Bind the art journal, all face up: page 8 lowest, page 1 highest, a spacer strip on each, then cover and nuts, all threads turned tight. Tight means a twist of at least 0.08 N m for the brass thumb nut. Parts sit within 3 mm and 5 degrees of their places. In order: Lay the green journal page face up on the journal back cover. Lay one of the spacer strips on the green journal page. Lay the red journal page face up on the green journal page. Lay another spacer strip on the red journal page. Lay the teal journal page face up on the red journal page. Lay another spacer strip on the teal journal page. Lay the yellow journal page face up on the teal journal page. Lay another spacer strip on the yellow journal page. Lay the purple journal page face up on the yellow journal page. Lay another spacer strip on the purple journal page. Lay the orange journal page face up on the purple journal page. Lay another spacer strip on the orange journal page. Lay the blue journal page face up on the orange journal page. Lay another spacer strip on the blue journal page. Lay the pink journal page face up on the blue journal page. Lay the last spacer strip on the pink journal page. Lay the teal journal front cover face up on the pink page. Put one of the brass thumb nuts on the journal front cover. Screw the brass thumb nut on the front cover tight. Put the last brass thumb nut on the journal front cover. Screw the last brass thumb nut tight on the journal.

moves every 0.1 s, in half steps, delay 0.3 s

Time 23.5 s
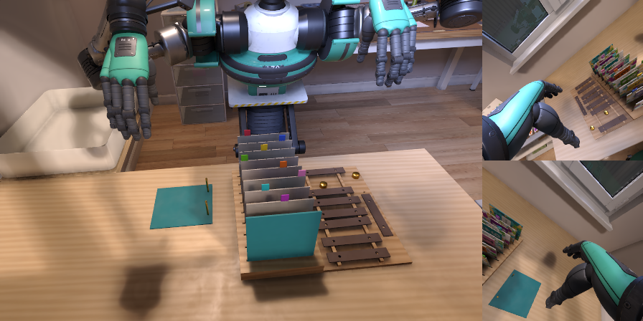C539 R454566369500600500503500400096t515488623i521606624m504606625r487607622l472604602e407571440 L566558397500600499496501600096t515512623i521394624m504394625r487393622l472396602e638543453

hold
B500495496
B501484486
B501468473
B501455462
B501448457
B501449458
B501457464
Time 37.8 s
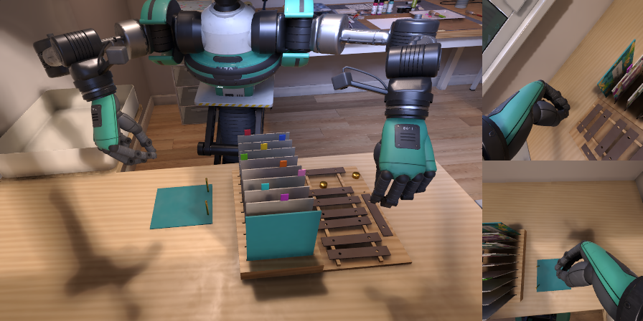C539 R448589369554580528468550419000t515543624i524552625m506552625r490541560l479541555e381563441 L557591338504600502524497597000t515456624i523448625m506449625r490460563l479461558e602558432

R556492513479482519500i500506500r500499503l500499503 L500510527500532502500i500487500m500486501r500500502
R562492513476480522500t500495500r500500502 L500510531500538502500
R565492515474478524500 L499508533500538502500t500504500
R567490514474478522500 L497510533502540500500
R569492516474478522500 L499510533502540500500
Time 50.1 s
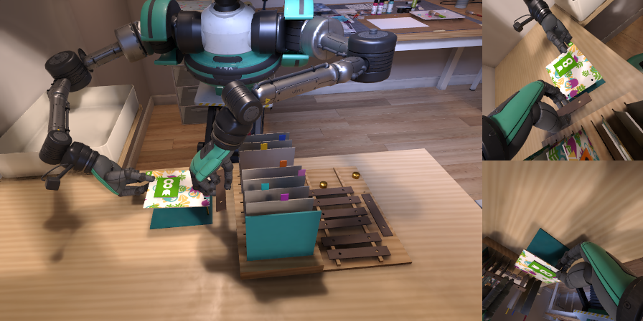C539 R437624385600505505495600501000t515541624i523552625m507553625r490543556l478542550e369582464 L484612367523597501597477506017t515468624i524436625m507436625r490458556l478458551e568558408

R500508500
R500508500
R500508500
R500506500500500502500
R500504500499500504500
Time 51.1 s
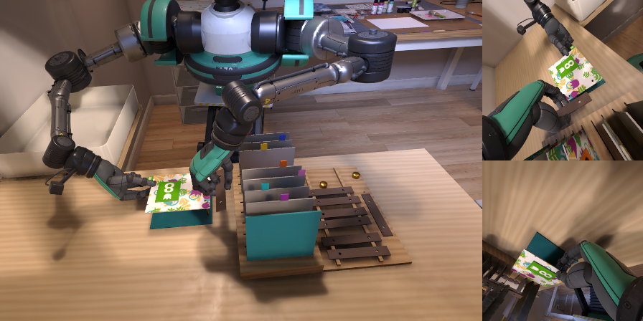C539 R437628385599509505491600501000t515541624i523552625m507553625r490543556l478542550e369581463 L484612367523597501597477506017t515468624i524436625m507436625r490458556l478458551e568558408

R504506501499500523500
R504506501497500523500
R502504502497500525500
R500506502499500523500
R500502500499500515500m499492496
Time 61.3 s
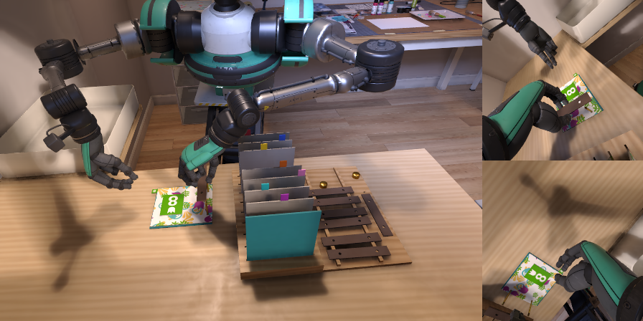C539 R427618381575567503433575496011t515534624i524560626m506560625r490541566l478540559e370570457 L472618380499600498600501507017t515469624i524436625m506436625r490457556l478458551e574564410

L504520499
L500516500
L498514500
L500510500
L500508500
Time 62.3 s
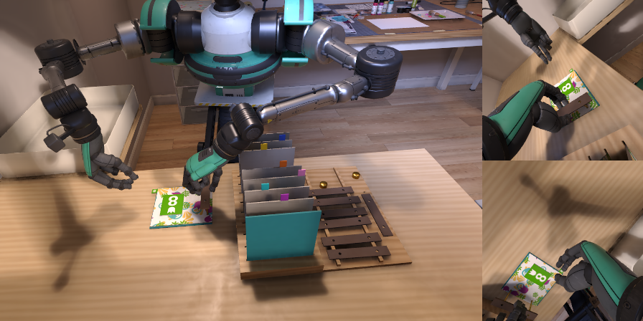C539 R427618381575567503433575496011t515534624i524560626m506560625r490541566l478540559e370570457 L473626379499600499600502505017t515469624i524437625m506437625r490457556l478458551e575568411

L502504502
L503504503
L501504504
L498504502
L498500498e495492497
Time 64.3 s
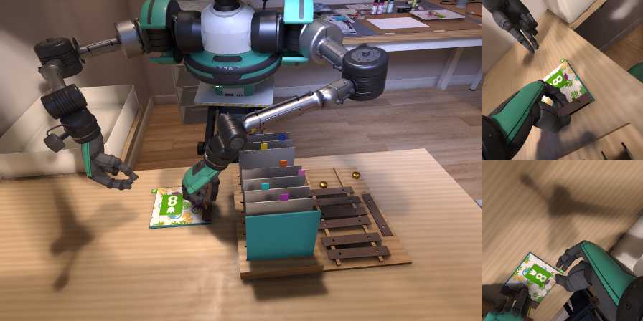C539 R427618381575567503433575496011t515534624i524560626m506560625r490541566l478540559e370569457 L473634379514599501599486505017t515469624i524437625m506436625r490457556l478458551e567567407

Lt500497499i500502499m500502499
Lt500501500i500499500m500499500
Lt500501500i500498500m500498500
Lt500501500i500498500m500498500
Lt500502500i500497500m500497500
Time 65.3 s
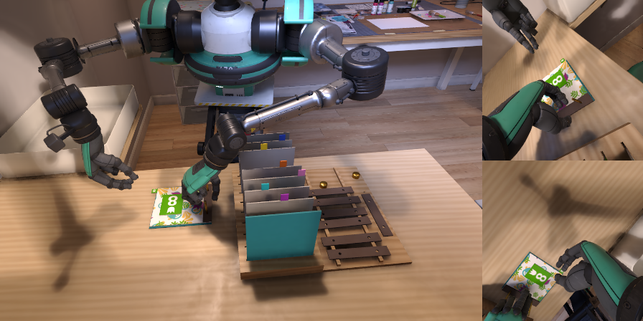C539 R427618381575567503434575496011t515534624i524560626m506560625r490541566l478540559e370569457 L473634379514599500599486505026t515473624i524433625m507432625r490457556l478458551e567567407

R533476511490482510500 L500488500
R544468515486474513500 L500470500
R553462517483470516500 L500444500t500501500i500501500r500501502l500501501
R555462519483468516500 L500422500r500502504l501503503
R555462519483468516500 L505406497500496500500r500501503l500501504e513456505
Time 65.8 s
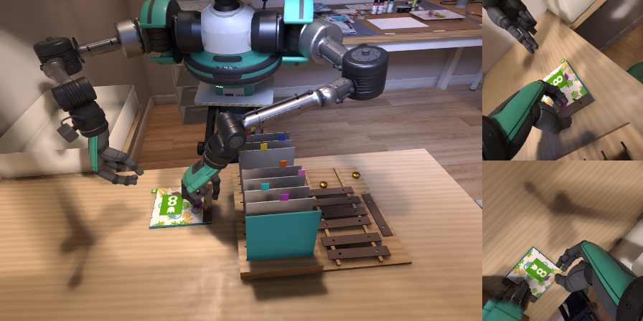C539 R434613384568573508430568480011t515534624i524560626m506560625r490541566l478540559e371568455 L473630379514599500599486505027t515473624i524430626m507433625r490457556l478458551e567566407

R555462519483468516500 L513400493500490500500r500501506l500501503e514450507
R557462518483466516500 L526396488498480500500l500501506
R558462520483466516500 L537394482497472503500m500499500r500501505
R558462520483468514500 L550400475497466503500r500500502
R556462521481468514500 L561408469498462502500r500500502e545460529
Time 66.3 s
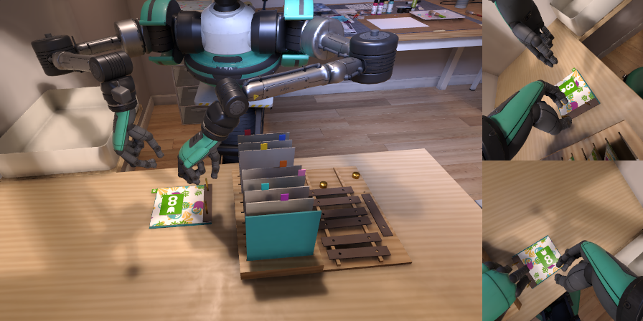C539 R446605388555582514431554453011t515534624i524560626m506560625r490541566l478540559e375564449 L476609378514599501598486512027t515474624i524432626m507433625r490459563l478461556e571556409

R556462521481468516500e525472472 L574428464498460502500e552468532
R556462521483468516500 L585448459497460503500e555480537
R558462520483468516500 L594470453497462503500
R558464520483468516500 L602488450497462503500
R560466520483468514500 L603498447497462503500
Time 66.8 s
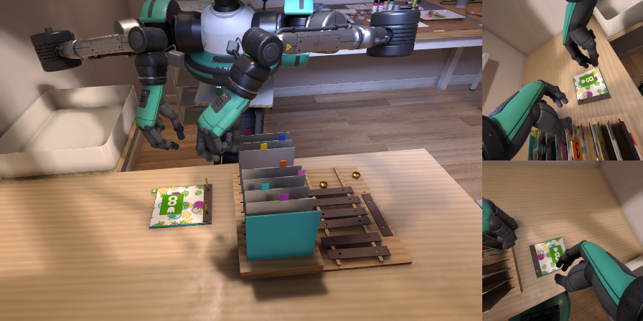C539 R460596393539591513442536427011t515534624i524560626m506560625r490541566l478540559e381558442 L492588370510599502590490543028t515474624i524432626m507432625r490460566l478461559e583548417

R563470519483468514500 L604500449496462501500
R569476518483466516500 L604500449496462501500e538508533
R575482515483466516500 L606500449497462503500e534504534
R581490513483468514500 L605498447497462503500
R586496512483468514500 L605500447496462501500
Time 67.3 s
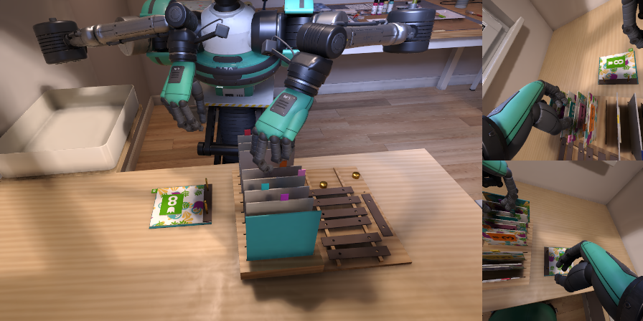C539 R475588398522597508462516409011t515534624i524560626m506560625r490541566l478540559e392551433 L518587357507600502570494571028t515474624i524432626m507432625r490460566l478461559e596551427

R590500511483468516500 L604502449496460501500
R592502509481468514500 L602502450497460503500
R594508508481468514500 L592512454497462503500
R588516508483470514500 L579528460497462503500e511506512
R561532507488478509500 L558552473496460501500
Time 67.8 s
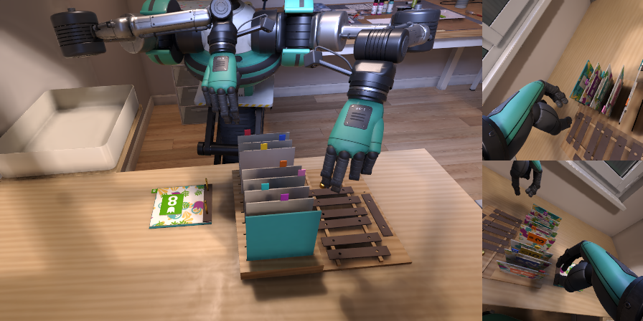C539 R497587400507600497489498401011t515534624i524560626m506560625r490541566l478540559e411545425 L545587344503600501542497591028t515474624i524432626m507432625r490460566l478461559e602553433

R531544503495488503500 L539570481496460501500
R508534500498496500500 L518592490496462501500
R500514500 L505604497497466503500
L500610502497474503500
L498604502498484500500e496520493
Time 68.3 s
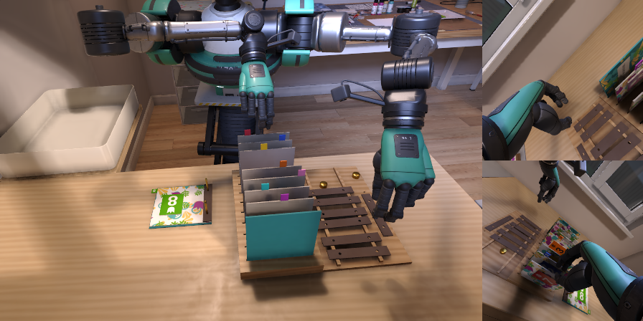C539 R510595400501599489506489401011t516534624i524560626m506560625r490541566l478540559e423545422 L559601337501600500509500600028t515474624i524432626m507432625r490460566l478461559e604557435

L498588502498492500500e494516489
L500568500e494512491
L500538500
hold
hold
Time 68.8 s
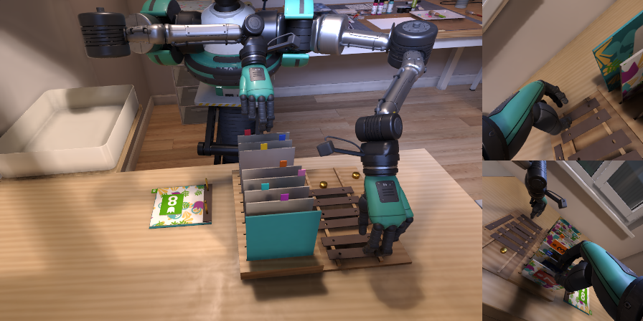C539 R510595400501599489506488401011t515534624i524560626m506560625r490541566l478540559e423545422 L559627337500600498495502600028t515474624i524432626m507432625r490460566l478461559e603562433

hold
L500500500
hold
R500504500 L500508500
R500514502 L500522498500498500500
R502522502 L500528498
R502524500 L500522500
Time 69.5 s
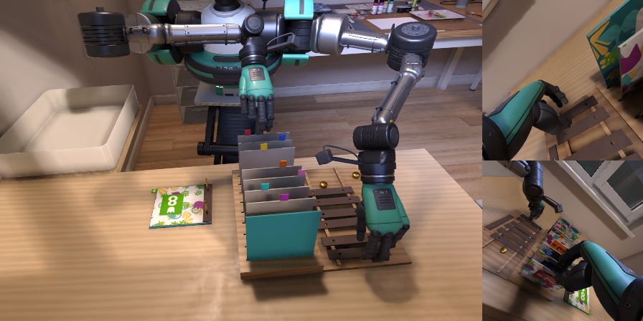C539 R510595401501599489505489401011t516534624i524560626m506560625r490541566l478540559e423545422 L559628337500600498495502600028t515474624i524432626m507432625r490460566l478461559e603562433

R502522500 L500512498500500498500
R500518502 L501504496
R500512500 L500500492
L500498490
L499498494
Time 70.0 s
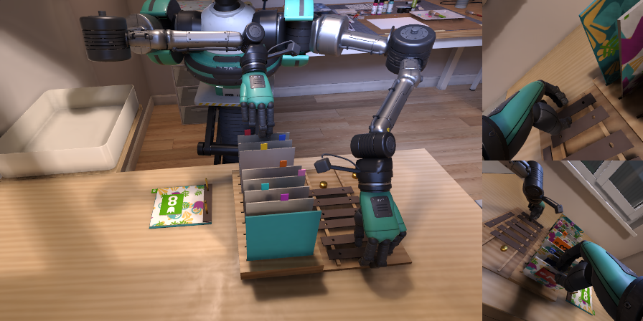C539 R510600401501599489505489401011t516534624i524560626m506560625r490541566l478540559e424547421 L559633336500600498494502600028t515474624i524432626m507432625r490460566l478461559e602564432

L500496502
L500498508
L501502506
L500506502
hold
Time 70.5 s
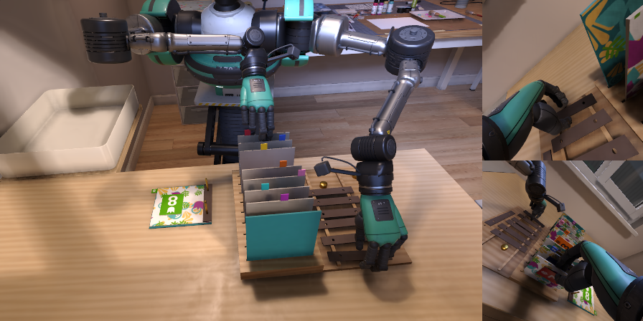C539 R510602400501599489505489401011t515534624i524560626m506560625r490541566l478540559e424548421 L559632335501600498495502600028t515474624i524432626m507432625r490460566l478461559e602564431

hold
L500500500
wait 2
Rt499505500i500494500m500496500 Lt500495500i500506500m500504500
R499500496
Rt500505500i500494500m500495500 Lt500495500i500506500m500504500
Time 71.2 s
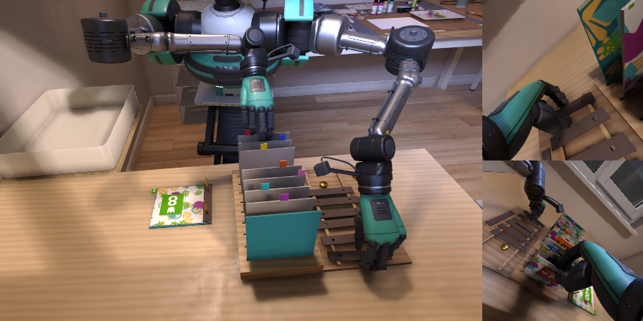C539 R510601400501599489505489401011t515534624i524560626m506560625r490541566l478540559e424548421 L559633336501600498495502600028t515474624i524432626m507432625r490460566l478461559e602564431

R499498496t500505500i500494499m500495500 Lt500501500i500507499m500504500
Rt500504500m500495500 Lt500499499i499502499m499500500
R502494498t500503499i499497499m500499499 Lt501492498i499503499m500502499r500500499
R500480500t501509496i498495498m500498498r500500498l501500499 Lt502485496i499504499m500504498r500500497l501499497
R498466500t502516494i498493497m499495497r500500497l501500497 Lt502484496i499507498m500506498
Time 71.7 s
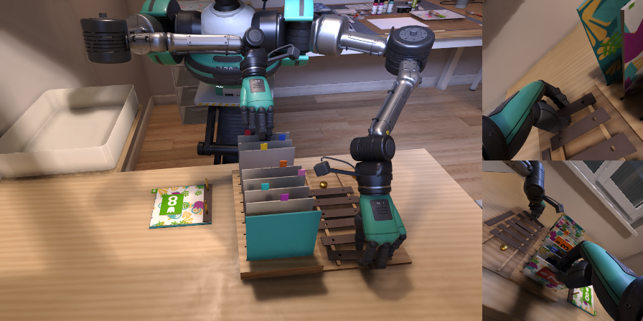C539 R510601400501599489505489401000t515539625i524553626m506553626r490541566l478540559e424548421 L559633336501600498495502600020t515473625i524439626m506436625r490460566l478461559e602564431

R484450501t502517493i498492496m499494496 Lr500500497
R465444499i498491497m499493497r500500497 Li498509497r500500497l501500498
R436444497r500500497l500500498 Ll500500498
R411452497l500500498 Lr500500497l500500498
R394464494r499500497l500501498 Lr500500497l500500498
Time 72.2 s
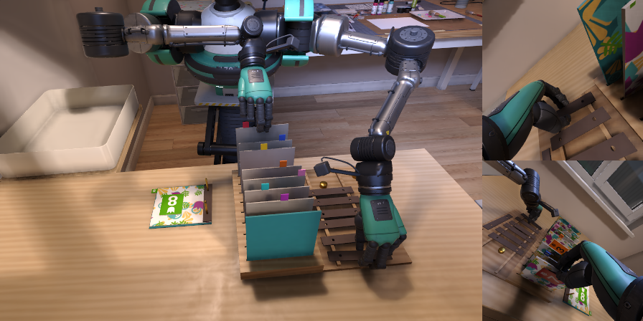C539 R505591399501599489505488401000t515541624i524552626m506553625r491540562l479540556e420544423 L559633336501600498495502600017t515469624i524438626m507436625r490459561l479460556e602564431

R388474491502502500500
R388482483507504496500r500501497l500501498 Lt501486496i499508498r500499497l500499498
R395486478512510491500
R420492470519514486500
R445496465525518482500r500501498l500501498 L500496500r499499499l500499499
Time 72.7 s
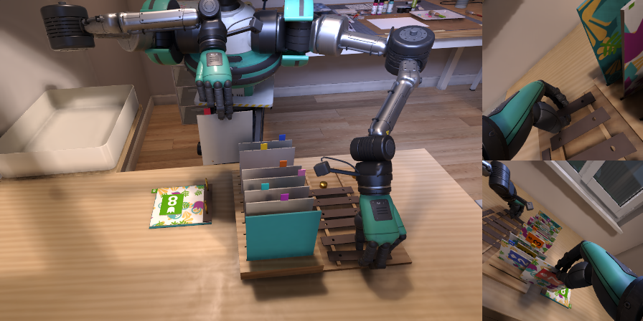C539 R479583397504600491503491400000t515540624i524552626m506553625r490541558l478541553e394545434 L559633336501600498495502600017t515469624i524438626m507436625r491459557l479460552e602564431

R461498463529520482500 L502484500
R466498464529522482500 L504468499
R466498466528522480500i497491496r499501499 L506440501
R467500468526522480500 L507418503502502500500
R467504468526522480500 L506398501502508498500
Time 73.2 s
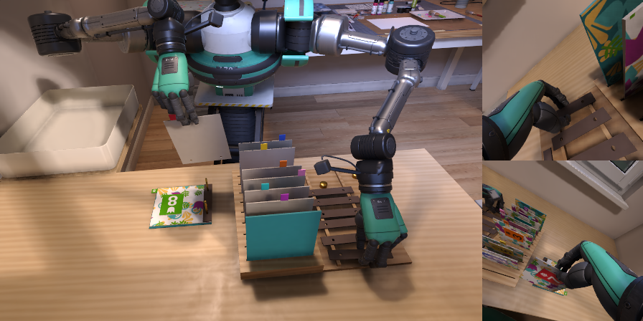C539 R467583390518598510489512401000t515540624i524552626m506553625r490542556l478542551e384550441 L559630336501600498494502600017t515469624i524438626m507436625r490458556l478459551e602563432

R465508471526522480500 L506392501503516497500e507468513
R464514473524522478500 L502390502503526497500
R462516475524522478500 L497390503505532497500
R460518478524524478500 L483402508505536497500
R460518478524524478500 L466416511505538497500
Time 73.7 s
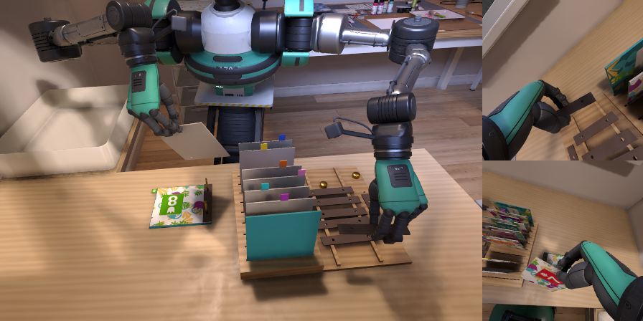C539 R459584383539588526475538411000t514540624i523552625m506553625r490543556l478542551e381555442 L561606336502600499505501600017t515469624i524438626m507436625r490458556l478459551e604557435

R463522479524524478500 L443442522505538495500
R463524481524524478500 L427462530505538495500
R464528485524524478500 L410482536505538495500e481482479
R467532489524524478500 L400492540505538497500e477482476
R468534493524524478500 L395500543505538497500e474486473
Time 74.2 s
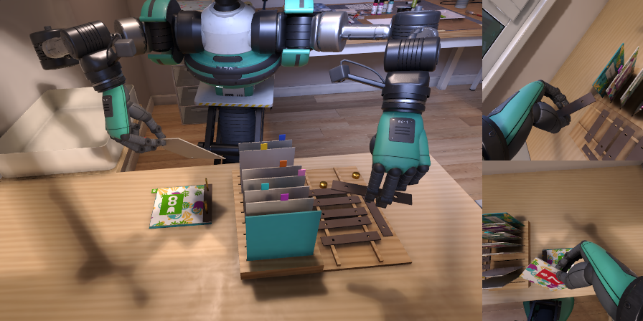C539 R450589377561572533467561428000t514540624i523552625m506553625r490543556l478542551e378560445 L550587341506600502537496593017t515469624i524438626m507436625r490458556l478459551e601553432

R468536495524524478500 L395500543505538497500e467490468
R469538497524524478500 L396500541505538497500e464490467
R471538498524524478500 L397498543505538497500e460490466
R471540500524522478500 L397502543505536497500e453488463
R474538502522522479500 L397500543505536497500
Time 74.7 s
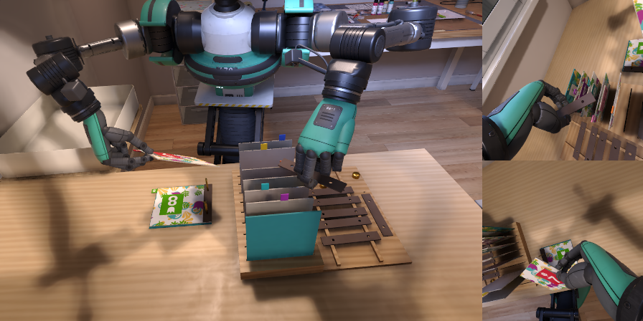C539 R442598375582549530468582452000t514540624i523552625m506553625r490543556l478542551e375566449 L522587352512599503568490573017t515469624i524438626m507436625r490458556l478459551e594549425

R477538505522522479500 L396500541505536497500
R479540509522524481500 L400504540505538497500
R483538508522522481500 L411516535505538495500t502487496m499507497r500499499
R486538509522522481500 L427530530505536495500e449506472
R486536511522522479500 L446546524505534497500e458516476
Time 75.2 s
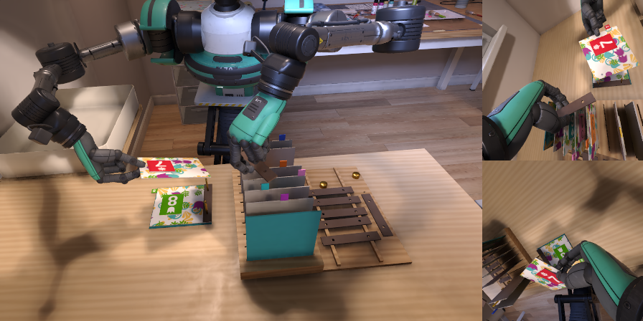C539 R437606376593530521476593473000t514540624i523552625m506553625r490543556l478542551e372572454 L498587361516599504585484549017t515469624i524438626m507436625r490458556l478459551e581547416

R486536513522520479500 L461558517506534499500e467524480
R486534511521518481500 L478574511503534497500e476536483
R490534510517516486500 L489580504503532497500e481538486
R493530506510512492500 L495574503503526497500e485536489
R497526503 L496558501504520499500e488528492
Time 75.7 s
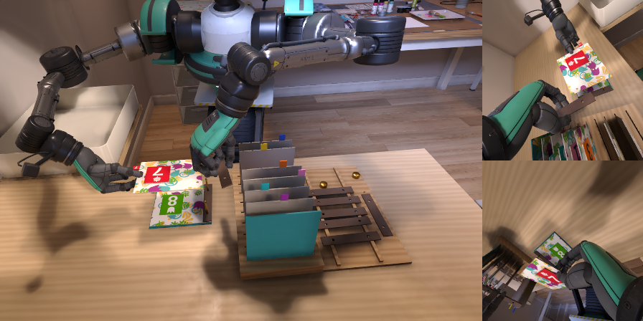C539 R433616378599509506491600497000t514540624i523551625m506553625r490543556l478542551e370577459 L485602366522598501596479517017t515470624i524438626m506437625r490457556l478458551e570552410

R500518502 L498534502502512500500
L500512500
hold
R500500500
hold
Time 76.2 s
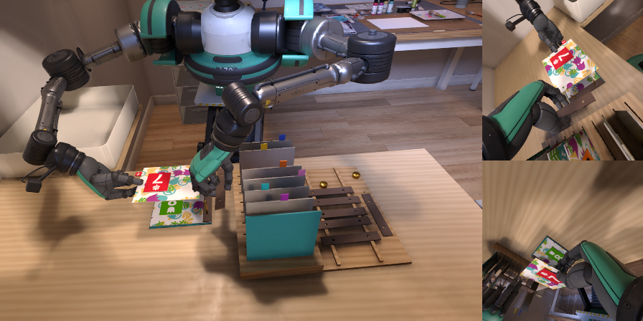C539 R432620378600506502494600500000t514540624i523551625m506553625r490543556l478542551e370579460 L484612366523597501597477505017t515470624i524438626m506437625r490457556l478458551e568558408

hold
R512502499505500503500
R522506499509500504500e507494484
R526508498510500506500 Lt501486496m500505498
R520508500508500507500
R513514501 L500500502
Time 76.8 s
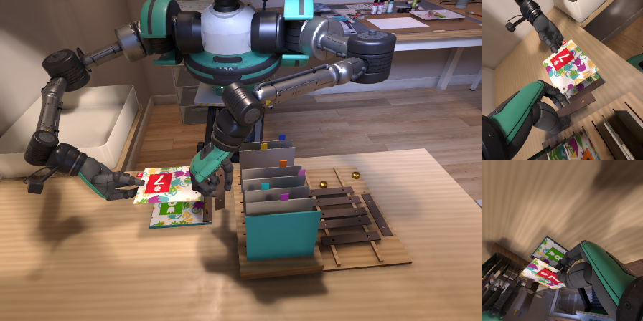C539 R434621378600508503492600503000t514540624i523551625m506553625r490543556l478542551e371579459 L484612366523597501597477505017t515470624i524438626m506437625r490457556l478458551e568558408

R504516501502500502500
R500512500
hold
hold
hold
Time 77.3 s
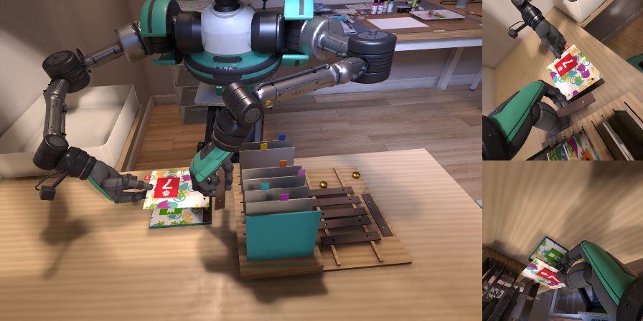C539 R437625378599510503489599507000t514540624i523551625m506553625r490543556l478542551e372579456 L484612367523597501597477505017t515469624i524438626m506437625r490457556l478458551e568558408

R502502502
R502504502500500498500
R502506502
R500506500
R500506500
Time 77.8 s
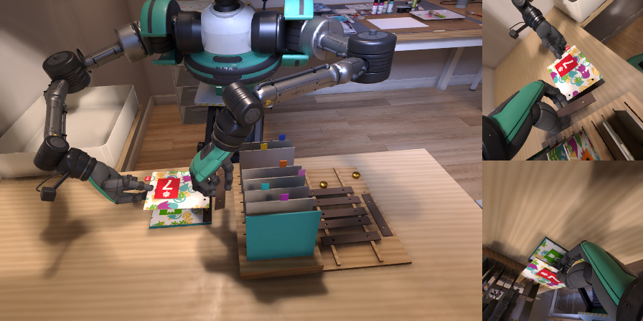C539 R437625378599510503490599507000t514540624i523551625m506553625r490543556l478542551e372580456 L484612367523597501597477505017t515469624i524438626m506437625r490457556l478458551e568558408

R500506500
R500506500
R500504500498500502500
R500502500499500506500
R500500500500500508500
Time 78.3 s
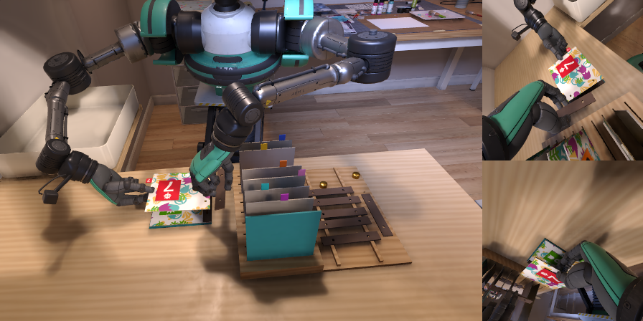C539 R437627378599510503490599507000t514540624i523551625m506553625r490543556l478542551e372580456 L484612367523597501597477505017t515469624i524438626m506437625r490457556l478458551e568558408

R502500502499500513500
R502502502499500516500
R502504502498500521500
R504504501499500525500
R504506501498500527500
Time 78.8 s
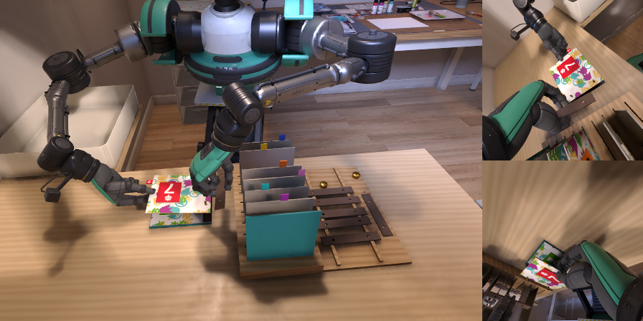C539 R437628378598518503481598506000t514540624i523551625m506553625r490543556l478542551e372579456 L484612367523597501597477505017t515469624i524438626m506437625r490457556l478458551e568558408

R502504500497500525500
R498504500499500516500
hold
hold
R500500500
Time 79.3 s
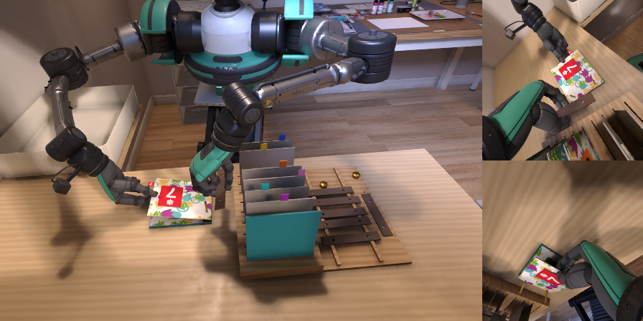C539 R438630378593537503462593505000t514540624i523551625m506553625r490543556l478542551e373576454 L484612367523597501597477505017t515469624i524438626m506437625r490457556l478458551e568558408

hold
hold
R500502502498500511500t501508497i499496498m500496498
R502504502499500523500t500499500i500499500m500499500
R502504502500500527500i500501500m500501500
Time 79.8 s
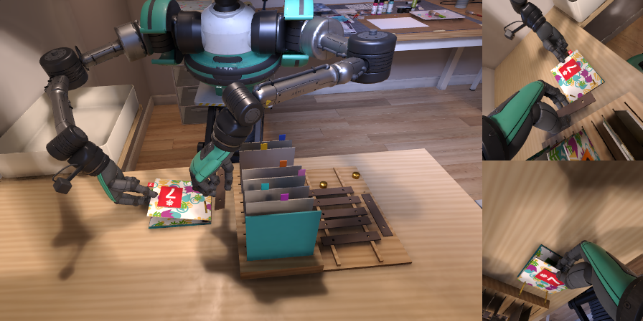C539 R438630378593538503462592505000t514540624i523551625m506553625r490543556l478542551e373576454 L484612367523597501597477505017t515469624i524438626m506437625r490457556l478458551e568558408

R504506501500500527500t500499500i500502500m500502500 L498500502
R502506502499500523500t500499500i500502500m500503500 L491502508499500504500
R500504500497500517500t500498500i500503500m500503500 L481504518501498512500
R494500499500500508500t500496500i500504500m500504500 L468506531500496520500
R485496499t500497500i500503500m500502500 L458508544500494527500
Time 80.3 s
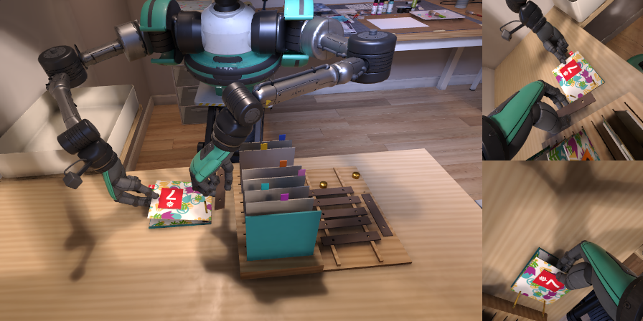C539 R438633378582557503443582505003t514538624i523555626m506556625r490543556l478542551e374574451 L483612367521598500598479505017t515469624i524438626m506437625r490457556l478458551e568558408

R469492500500500502500t500499500 L457510546500494527500
R457482501498498502500 L462512541501494524500
R457460507495496507500t501500500i500502500m500501500r500498502l500499501 L475516526501496516500
R466438513494494511500r500498506l501498505e484468522 L488520511
R479432517493494514500r500500505l500499504 L498516502
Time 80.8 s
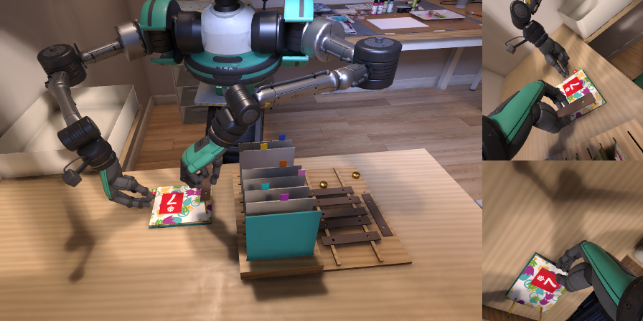C539 R432631378580559503440580504008t514535624i523558626m506559625r490543556l478542551e373572452 L473615376502600501600498509017t515469624i524438626m506437625r490457556l478458551e573563410

R487442515495496513500t500499501r500500503l501498504
R492466510r500500502l501498503 L500502500
Rt500499500r500500502l501499503
Rr500500502l500500503
Rr500500502
